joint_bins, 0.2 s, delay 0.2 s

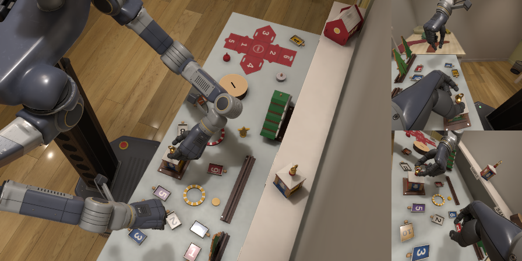R joints 107 100 -115 116 119 -33 -48, 330 -361 152, 0 1 -100, 83 55 0, 8, tips 15 30 124, 16 62 125, 6 44 74, -10 40 66, -21 39 60. L joints -9 43 -38 63 79 -98 -30, 324 -115 117, -67 7 -74, 10 100 0, 18, tips 15 -24 124, 15 -70 125, 6 -43 73, -10 -41 65, -22 -39 59. Torso joints 594. Base. Camera 566 -665 1208, -14 49 -86, 98 21 -4

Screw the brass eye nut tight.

128 128 128 128 128 128 128 20 128 128 128 128 128 128 128 128 128 128 128 128 128 128 128 146 76 130 187 71 162 182 47 128 128 128 128 128 128 128 128 128 128 128 128 128 128 128 128 128 128 128
